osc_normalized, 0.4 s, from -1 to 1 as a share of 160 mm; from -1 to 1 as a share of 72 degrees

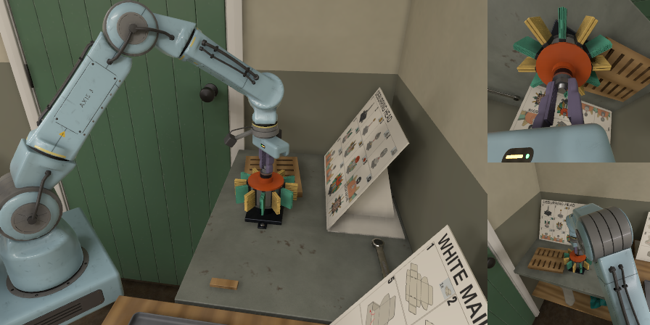R 594 -104 151, 0 0 -100, 8 100 0, 18. Camera 63 -749 606, 52 71 -47, 81 -59 -1

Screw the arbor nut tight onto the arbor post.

[0.035, -0.025, -0.008, 0.000, -0.001, -0.671, 1.00]
